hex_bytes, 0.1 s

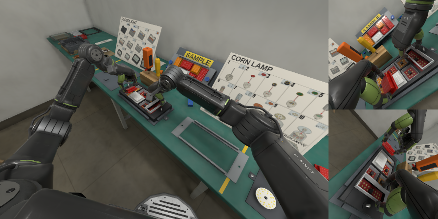R -31 450 460, 13 99 10, -71 2 70, 24, tips 15 20 124, 15 74 125, 6 45 63, -10 43 55, -22 42 51. L -174 399 506, 0 100 0, -74 0 -67, 26, tips 15 -17 124, 15 -71 125, 6 -45 63, -10 -43 56, -22 -41 51. Base. Head 12 48. Camera 509, 0 75 67, 100 0 0

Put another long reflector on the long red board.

7FA81281D800800800E71800800800800800800800800800800800800800800800800800800800800800E35800800800800800800800800800800800800800800800800800800800800
